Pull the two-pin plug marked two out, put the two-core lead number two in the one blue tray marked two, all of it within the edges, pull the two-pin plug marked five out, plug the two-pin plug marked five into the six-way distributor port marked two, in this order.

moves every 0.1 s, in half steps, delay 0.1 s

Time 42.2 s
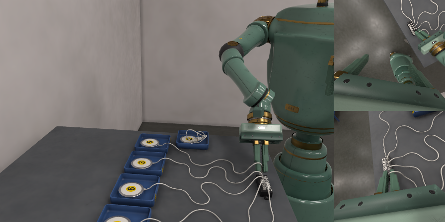C521 R564609423492576436401500512007e562546527 L608554410500600499445500584110e678521407

R500510503
R499512501
R499514501
R499520501
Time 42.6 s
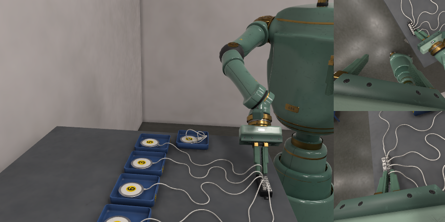C521 R564611423493576436401501512007e562547527 L608553410499600499445500584110e678521407

R501520501
hold
R500504503
R499498501
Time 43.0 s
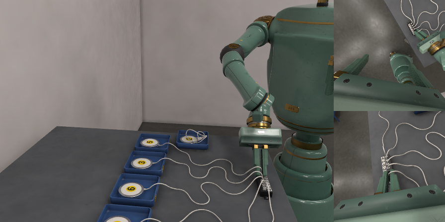C521 R564612423492576435401500512007e563549527 L608554410500600499445500584110e678521407

hold
hold
hold
R501498501500500500519
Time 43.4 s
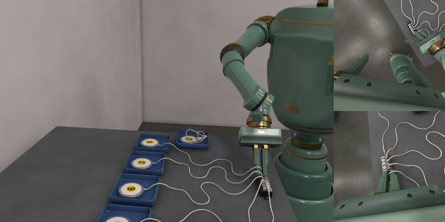C521 R564612423493577436401501512007e563548527 L608553410500600499445500584110e678521407

hold
hold
R500498500
R501494508
